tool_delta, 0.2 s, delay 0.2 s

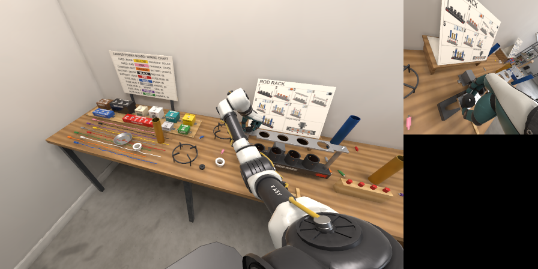R 244 512 611, -1 100 -1, 95 1 33, 35, tips 14 21 124, 24 71 125, 6 71 126, -10 42 57, -22 41 52. Base. Head -28 42. Camera 763, 0 67 74, 100 0 0

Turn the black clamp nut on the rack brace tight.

R499501501500499400502t500500500i500501500m500502500r500499504l501499506 B500500500
